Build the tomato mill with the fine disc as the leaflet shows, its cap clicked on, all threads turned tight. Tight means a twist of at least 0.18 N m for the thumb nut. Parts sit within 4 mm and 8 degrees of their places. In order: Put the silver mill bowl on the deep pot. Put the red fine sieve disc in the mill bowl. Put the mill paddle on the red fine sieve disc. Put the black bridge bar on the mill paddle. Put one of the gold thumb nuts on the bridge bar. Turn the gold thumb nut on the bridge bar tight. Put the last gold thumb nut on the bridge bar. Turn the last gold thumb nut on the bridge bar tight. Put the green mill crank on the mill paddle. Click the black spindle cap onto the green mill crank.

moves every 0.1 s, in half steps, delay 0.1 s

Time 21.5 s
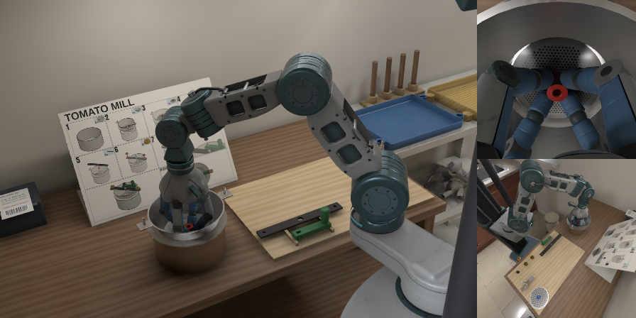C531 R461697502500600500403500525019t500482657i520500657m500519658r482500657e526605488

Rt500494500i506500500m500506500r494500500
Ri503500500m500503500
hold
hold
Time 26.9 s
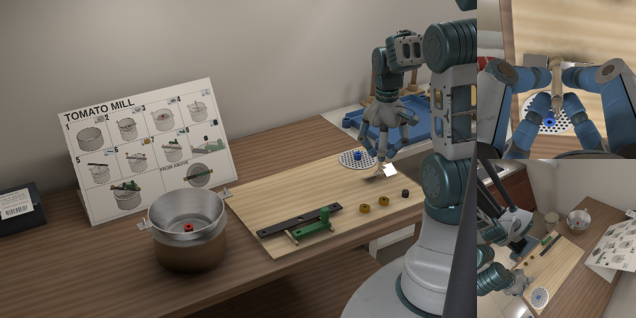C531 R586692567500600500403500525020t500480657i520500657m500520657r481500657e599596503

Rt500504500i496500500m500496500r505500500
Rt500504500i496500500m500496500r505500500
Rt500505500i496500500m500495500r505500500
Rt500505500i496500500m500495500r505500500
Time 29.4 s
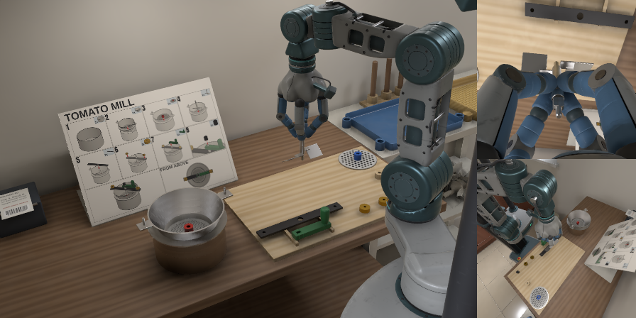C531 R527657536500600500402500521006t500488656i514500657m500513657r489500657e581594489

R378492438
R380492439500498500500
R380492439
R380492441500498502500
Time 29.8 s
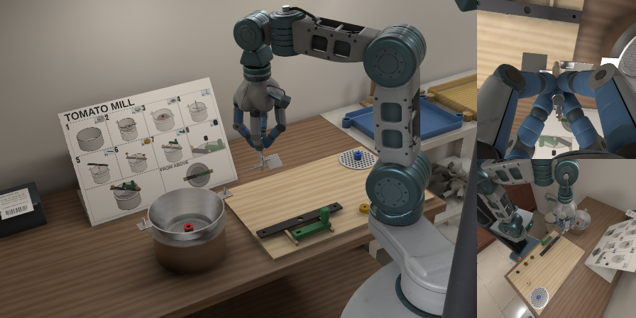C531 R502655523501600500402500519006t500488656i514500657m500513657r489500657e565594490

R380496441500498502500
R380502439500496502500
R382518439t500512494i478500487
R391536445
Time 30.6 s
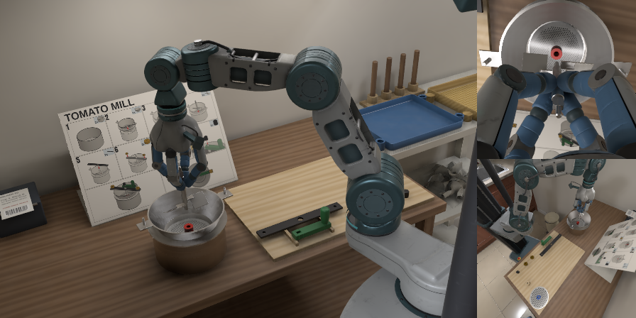C531 R460667501501600500401501516006t500488656i514500657m500513657r489500657e530602486

R502528500
R504510501
hold
hold
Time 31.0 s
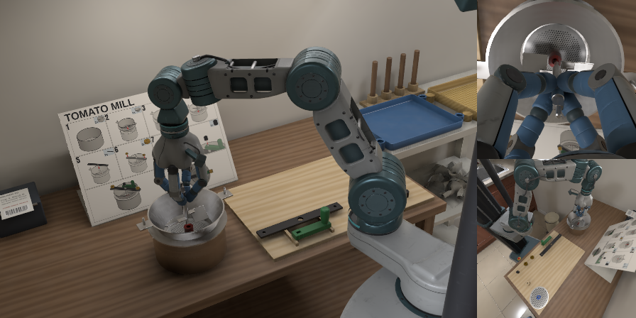C531 R460675502500600500401500517006t500488656i514500657m500513657r489500657e531602487

hold
R500500502
R502504502500498500500e502506511
R501508504498496500500e502506511
R503512505498496502500
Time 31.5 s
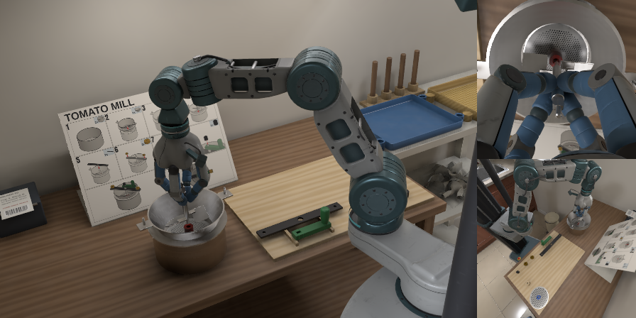C531 R460675502500600500401500516006t500488656i514500657m500513657r489500657e531602487

R500512500
R500510498
R500510500
R500512500
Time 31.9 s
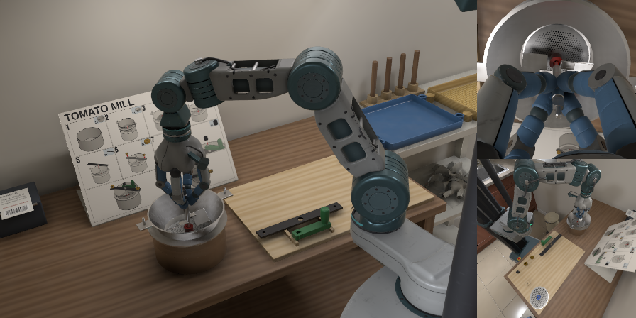C531 R461677502499600499401499514006t500488656i514500657m500513657r489500657e531603488

R500512500
R500510500
R500510500
R500508500
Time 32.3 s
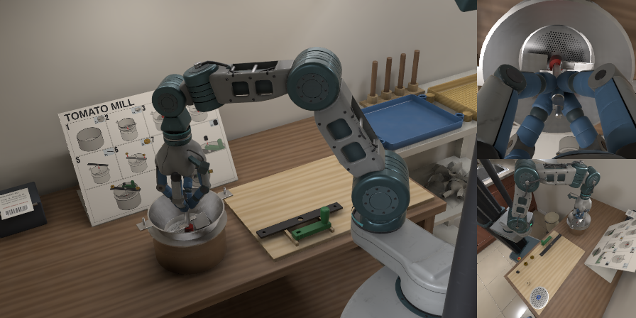C531 R461680502499600499401499514006t500488656i514500657m500513657r489500657e531603489

R500506500
R500506500
hold
R502502500
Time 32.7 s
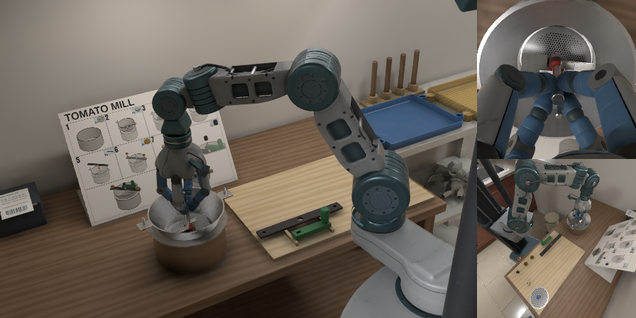C531 R460682502499600499401499514006t500488656i514500657m500513657r489500657e531603489

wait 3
Rt500506497i488500494m500489494r511500494
Rt500499500i501500500m500501500r499500500
Rt500498500i502500500m500502500r498500500
Rt500496500i504500500m500504500r496500500
Rt500489500i510500500m500510500r488500500
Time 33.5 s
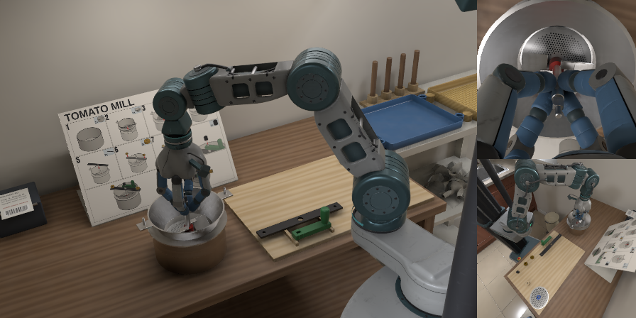C531 R461682502499600499401499514010t500486657i516500657m500515657r487500657e531603489

Rt500480500i520500500m500520500r479500500
Ri516500500m500516500
Rt500491501i509500500m500510500r489500500
Ri503500500
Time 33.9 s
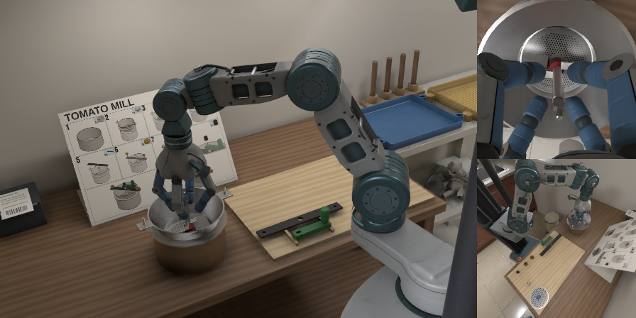C531 R461682502499600499401499514043t500468657i532500657m500531657r470500657e531603489

hold
hold
hold
R500488500
R500468500
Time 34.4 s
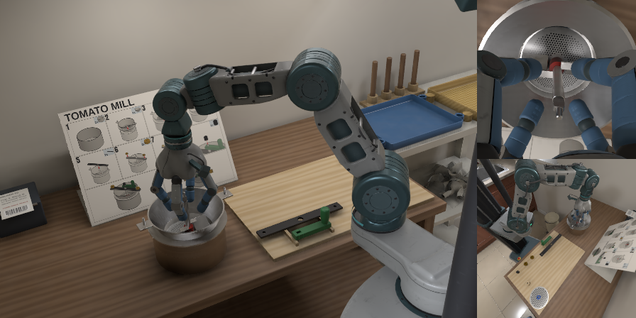C531 R461682502499600499401499514049t500466658i534500657m500534657r465500657e531603489

R512446503500490498500
R531428507502476498500
R561434513502458500500
R594458519502436500500
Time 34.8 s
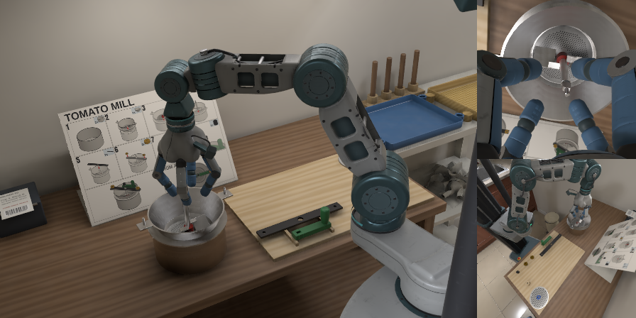C531 R465670503499600500400499503049t500466658i534500657m500534657r465500657e534601488

R613486525500422498500
R619506526500418498500
R617524526500418498500
R617534526500418498500
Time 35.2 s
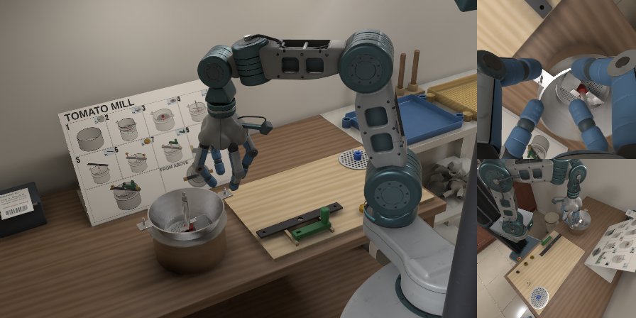C531 R488668508499600500413499450049t500466658i534500657m500534657r465500657e555596489

R611544525498420498500
R604556521498426498500
R586568517500438500500
R563576512500456500500
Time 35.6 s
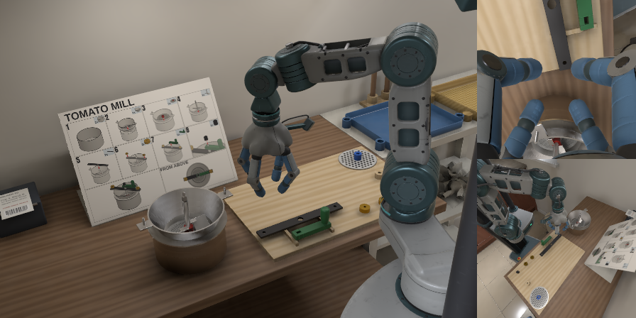C531 R510678513500600500452500412049t500466658i534500657m500534657r465500657e574594490

R537570508500474498500
R516556503500488498500
R504534501
hold
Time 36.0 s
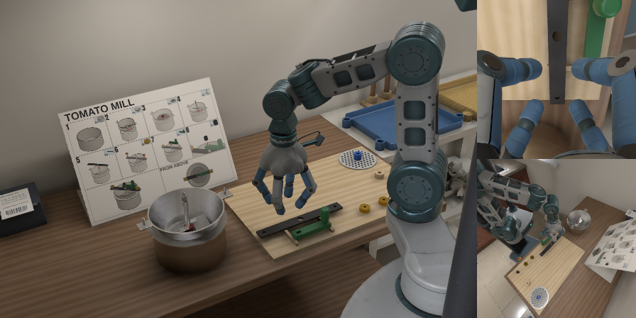C531 R517692515500600500468500405049t500466658i534500657m500534657r465500657e578594491

hold
hold
hold
R498520500
R498540500
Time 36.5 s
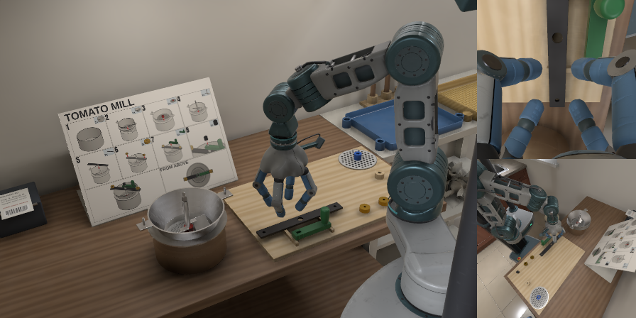C531 R517692515500600500468500405049t500466658i534500657m500534657r465500657e577594491

R500552500
R500554500
R500548500
R500540500
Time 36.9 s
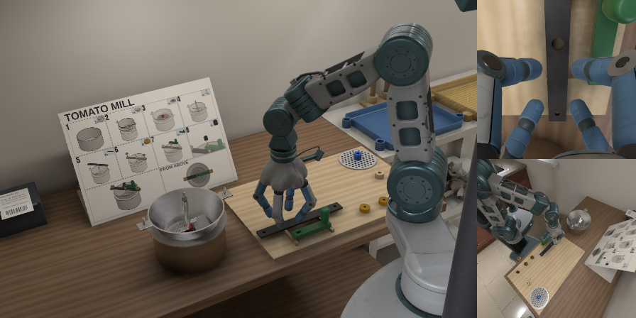C531 R517702515500600500468500405049t500466658i534500657m500534657r465500657e572595493

R500522500
R500508500
hold
hold
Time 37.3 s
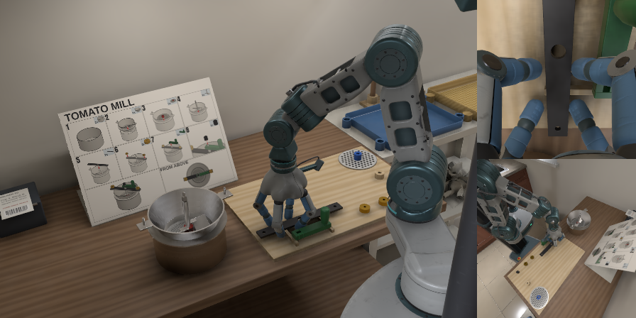C531 R517708515500600500468500405049t500466658i534500657m500534657r465500657e568596494

Rt500512500i488500500m500489500r512500500
hold
Rt500502499i497500499m500498499r503500499
Rt500505496i491500495m500491495r508500495
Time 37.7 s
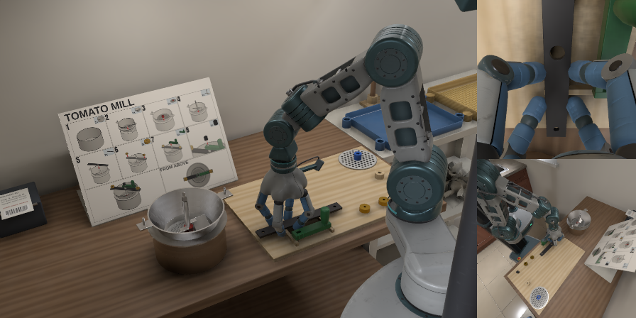C531 R517707515500600500468500405038t500472659i530500659m500530658r471500659e568596494

Rt500511493i482500490m500483491r517500491
Rt500514493i478500489m500479490r521500490
R500488500
R500466500t500512495i480500491r519500491
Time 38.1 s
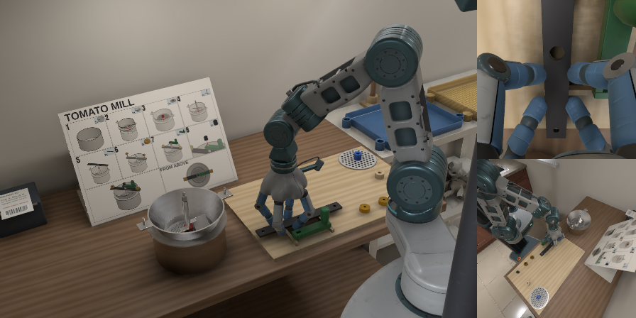C531 R517707515500600500468500405036t500473656i528500656m500528656r472500656e568596494

R498436500
R494410499
R480394496
R465386490
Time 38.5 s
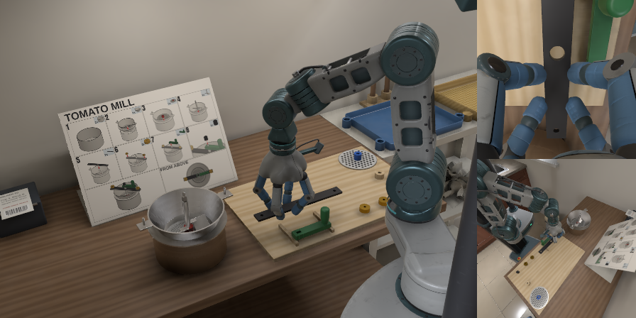C531 R516693515500600500468500405036t500473656i528500656m500528656r472500656e575594492

R444390485500498500500
R425402479
R405422475498496498500
R390442469498496498500e408510508
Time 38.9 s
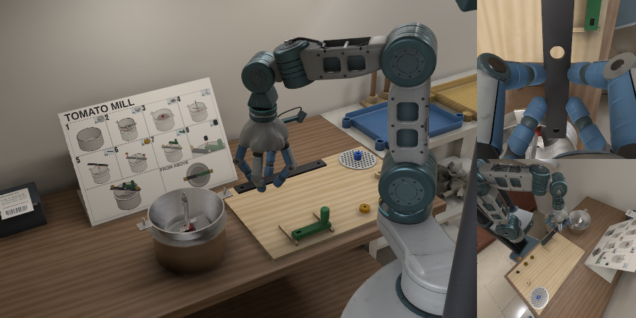C531 R504671511499600500469500405036t500473656i528500656m500528656r472500656e574594489

R380462467500496500500
R376480466500496500500
R372490466500496500500
R373498464500496500500
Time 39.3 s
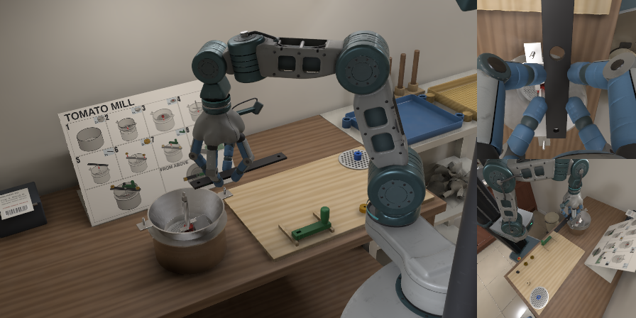C531 R479664504501600500472500404036t500473656i528500656m500528656r472500656e553597490

R383502466502496502500
R394510470502496502500
R417518477
R448528486
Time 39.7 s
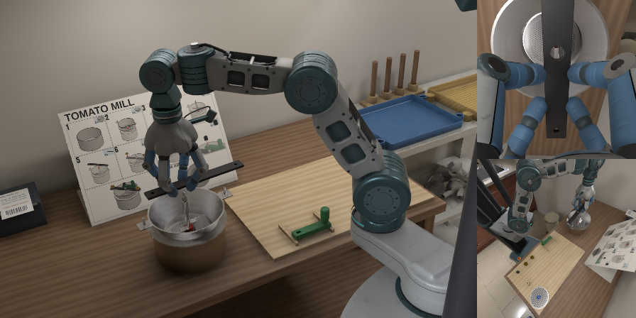C531 R456665498501600500475500403036t500473656i528500656m500528656r472500656e529604487

R477524493
R492512498
R498502500
hold
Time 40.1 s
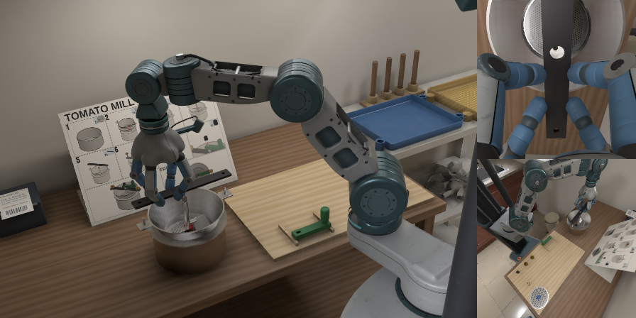C531 R451669496500600500475500403036t500473656i528500656m500528656r472500656e522607485

hold
hold
R500504500500498500500
R502508500
R502512502
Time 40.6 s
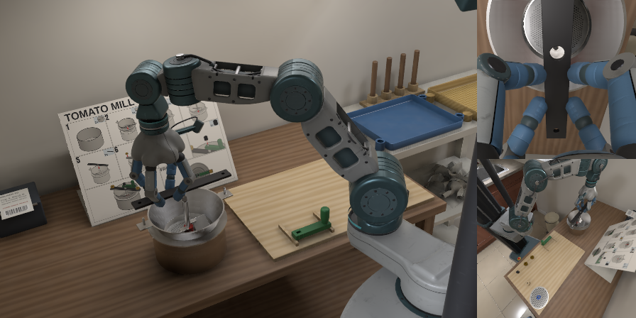C531 R451669496500600500475500403036t500473656i528500656m500528656r472500656e522607485

R502512502
R500510502
R500510500500498500500
R502510500
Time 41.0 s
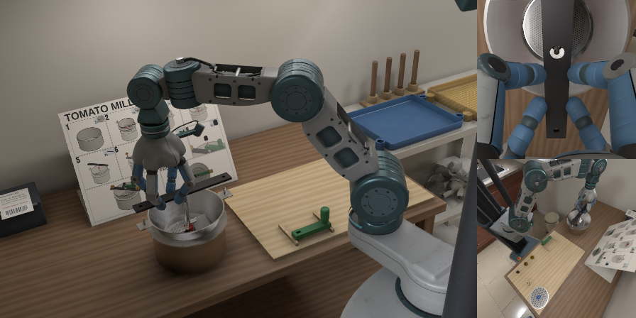C531 R451671497500600500476500403036t500473656i528500656m500528656r472500656e523607486

R502512500
R500510500
R500510500
R500510500
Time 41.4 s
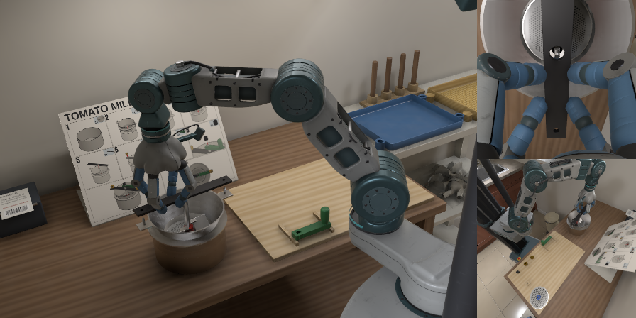C531 R451674497500600500476500403036t500473656i528500656m500528656r472500656e523607486

R500510500
R500510500t500511496i479500490m501480491
R500510500m501480491
R502508500m501481491
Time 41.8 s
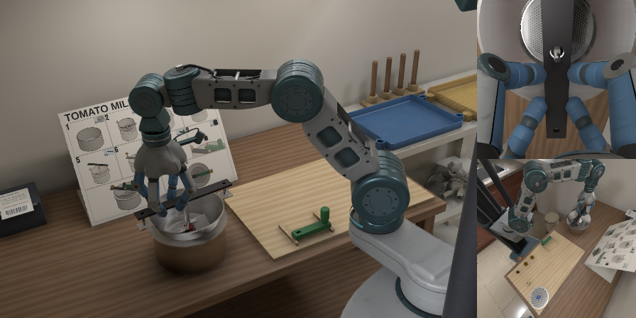C531 R451676497500600500476500403036t500473656i528500656m500528656r472500656e523608486

R500508500m501481491
R500508500m501481491
R500510500m501481491
R502510500m501481491
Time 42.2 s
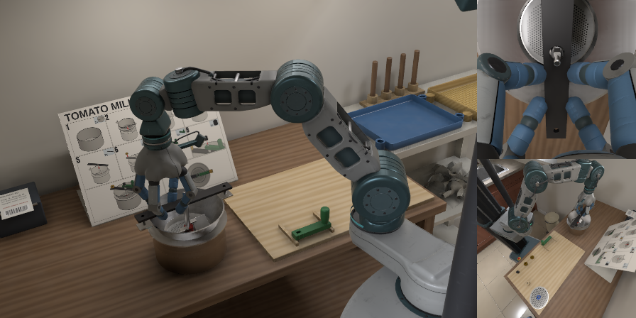C531 R451678497500600500476500403036t500473656i528500656m500528656r472500656e523608486

R502510500m502481491
R500510500m502481491
R500510500m502481491
R500510500m502481491
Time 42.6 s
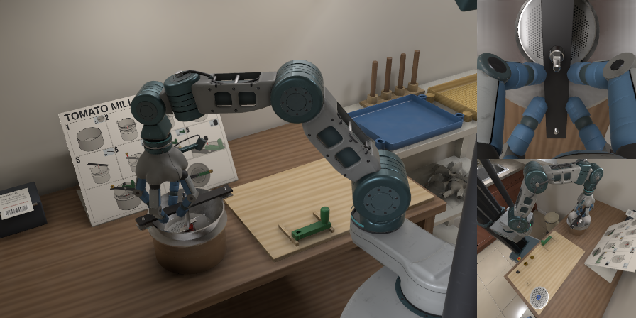C531 R451680497500600500476500403036t500473656i528500656m500528656r472500656e523608486

R500510500i479499490m502481491
R500508500i479499490m502481491
R500506500i479499490m502481491
Ri479499490m502481491
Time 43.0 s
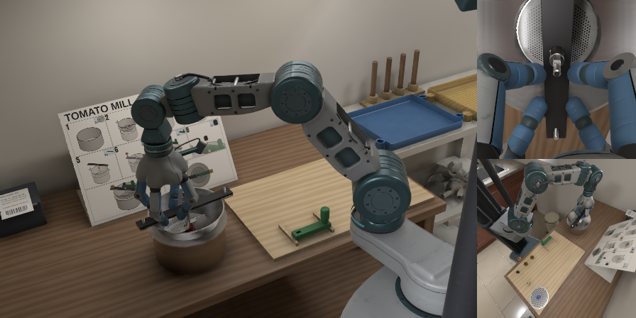C531 R451682497500600500476500403036t500473656i528500656m500528656r472500656e522608487

Ri479499490m502481491
Ri479499490m502481491
Ri479499490m502481491r519499491
Ri479499490m502481491r519499491
Rt500506498i489500496m501490496r510500496
Rt500501500i501500500m500500501r499500500
Rt500498500i502500500m500502500r498500500
Rt500497500i503500500m500503500r497500500
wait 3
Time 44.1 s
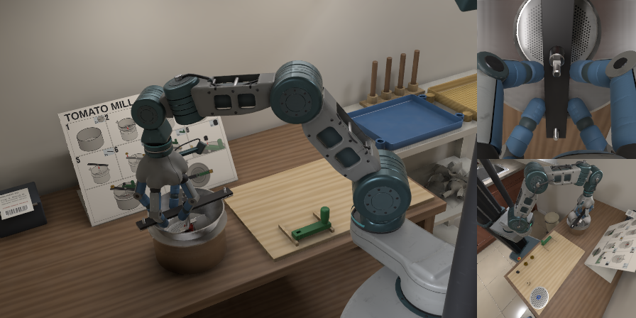C531 R451682497500600500476500403043t500469657i532500657m500531656r469500656e522608487

hold
R500486500
R500464500
R516440503
R541422511t500498500
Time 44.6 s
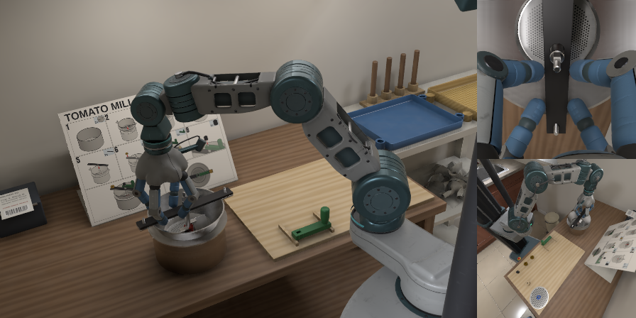C531 R451679497500600500476500403043t500469657i532500657m500532657r468500656e523608486

R573424520i501500500m500501500r499500500
R602446529t500498501i501500501m500502501r498500501
R622474533i502500501
R630492535
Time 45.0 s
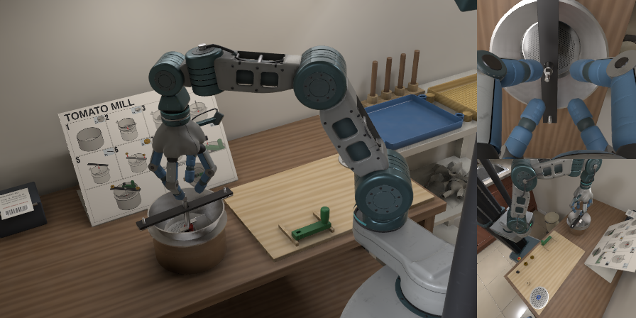C531 R465665500499600500476500403046t500467657i533500657m500532657r468500657e536601487

R631504535498498498500t500499500
R630512535e618484512
R630516535
R631516535
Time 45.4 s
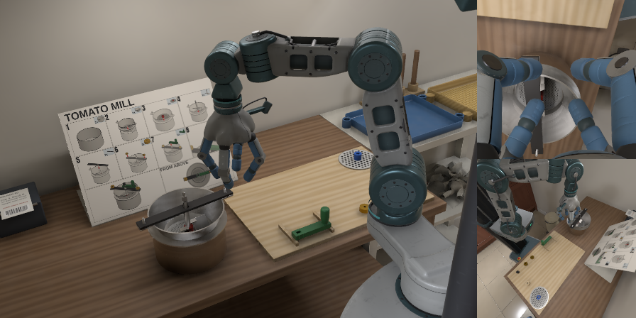C531 R491665508499600500477500403048t500466658i534500658m500533657r467500657e562595490

R630516535
R628516534
R630516535500498498500
R628518534
